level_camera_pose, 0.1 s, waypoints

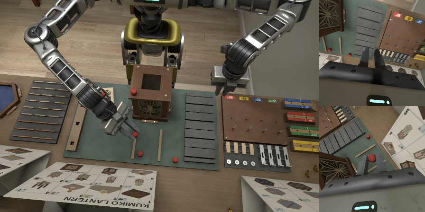R -74 742 262, 60 74 -30, -44 0 -90, 22. L 239 664 394, 0 100 0, 100 0 -8, 16. Base. Camera 1746, 2 89 45, 100 -3 0
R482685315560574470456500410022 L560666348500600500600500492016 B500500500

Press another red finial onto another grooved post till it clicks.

R484680320560574471456500410001 L560666348500600500600500493016
